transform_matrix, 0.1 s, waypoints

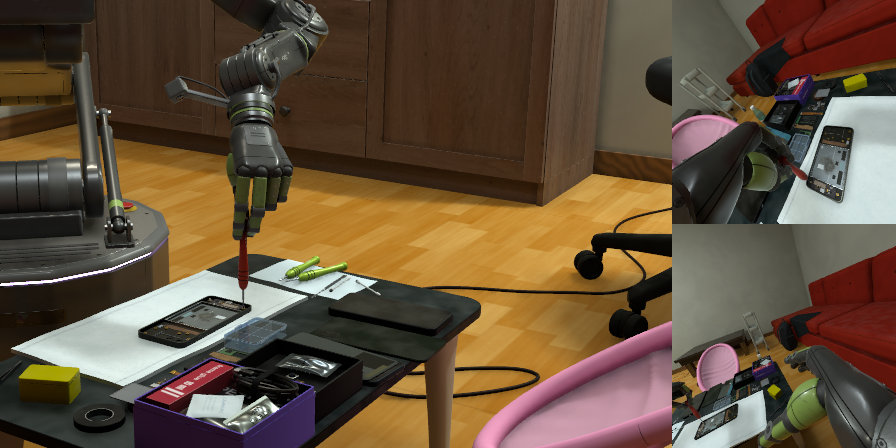R 579 -169 519, 6 86 -50, 97 6 22, 96, tips 15 -12 123, 21 106 124, 4 106 125, -13 107 122, -28 104 102. L 549 302 391, 11 -10 -99, -99 -5 -10, 0, tips 12 -43 124, 24 -57 126, 5 -51 123, -11 -43 56, -22 -42 51. Camera 1878 70 796, -93 25 -28, 25 97 2
right matrix: -0.224 0.973 0.059 0.579 0.500 0.062 0.864 -0.169 0.837 0.223 -0.500 0.519; gripper: 0.096; thumb: 0.015 -0.012 0.123; index: 0.021 0.106 0.124; middle: 0.004 0.106 0.125; ring: -0.013 0.107 0.122; little: -0.028 0.104 0.102
left matrix: 0.037 -0.993 0.108 0.549 -0.994 -0.049 -0.102 0.302 0.107 -0.103 -0.989 0.391; gripper: 0.000; thumb: 0.012 -0.043 0.124; index: 0.024 -0.057 0.126; middle: 0.005 -0.051 0.123; ring: -0.011 -0.043 0.056; little: -0.022 -0.042 0.051

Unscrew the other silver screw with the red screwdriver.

right matrix: -0.224 0.973 0.060 0.579 0.500 0.062 0.864 -0.168 0.837 0.223 -0.500 0.519
left matrix: 0.367 -0.920 0.137 0.550 -0.924 -0.377 -0.056 0.300 0.103 -0.106 -0.989 0.391; thumb: 0.016 -0.052 0.120; index: 0.022 -0.048 0.123; middle: 0.006 -0.049 0.123; ring: -0.011 -0.044 0.056
